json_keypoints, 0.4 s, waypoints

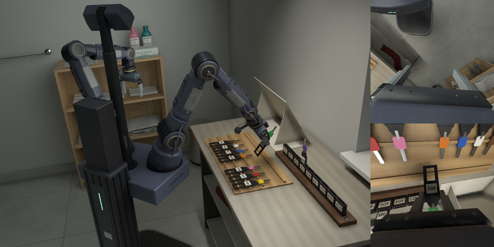R 399 -490 123, 47 -16 -87, 62 76 20, 39. L 357 266 272, 0 0 -100, 0 100 0, 110. Base. Camera -1050 -1055 955, 74 52 -43, 54 -84 -8
{"right": {"points": [343.0, -470.9, 226.8, 380.9, -512.7, 116.8, 417.8, -468.0, 128.5]}, "left": {"points": [357.3, 265.9, 391.7, 357.0, 330.9, 271.7, 357.0, 200.9, 271.7]}, "base": [0.0, 0.0, 0.000]}

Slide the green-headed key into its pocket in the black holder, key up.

{"right": {"points": [362.3, -469.9, 229.8, 429.0, -537.4, 155.7, 442.4, -522.6, 156.9]}, "left": {"points": [357.2, 266.1, 391.6, 357.1, 331.1, 271.6, 357.1, 201.1, 271.7]}, "base": [-0.1, -0.1, 0.000]}
